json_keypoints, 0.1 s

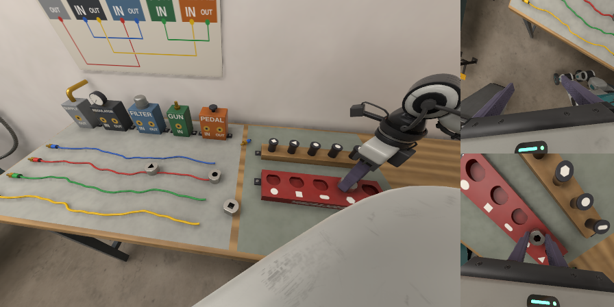R 207 -460 50, 0 0 -100, 7 -100 0, 41. L 365 474 282, 0 0 -100, 0 -100 0, 128. Base. Head -28 46. Camera 141 -38 438, 61 -32 -72, -47 -88 0
{"right": {"points": [207.5, -460.3, 170.4, 204.9, -429.5, 50.4, 209.4, -490.6, 50.3]}, "left": {"points": [365.0, 473.5, 401.8, 364.9, 399.6, 281.8, 364.9, 547.6, 281.9]}, "base": [0.0, 0.0, 0.000], "head": [-0.487, 0.808]}

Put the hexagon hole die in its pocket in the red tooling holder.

{"right": {"points": [206.9, -460.2, 163.1, 205.0, -436.2, 43.1, 208.6, -484.0, 43.1]}, "left": {"points": [364.7, 473.8, 401.7, 364.8, 399.8, 281.7, 364.7, 547.8, 281.7]}, "base": [-0.2, 0.0, 0.000]}
